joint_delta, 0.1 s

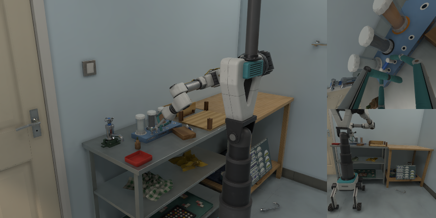R joints 70 23 -93 116 -163 90 92, 555 35 896, 77 3 -64, -64 -1 -77, 72, tips 0 53 154, 31 18 200, -32 18 200. Torso joints 399. Base. Camera -608 1134 1506, 67 -68 -30, -72 -70 -1

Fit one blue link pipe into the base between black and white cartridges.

R498501498500497495500485t500500500i493499499m506499499
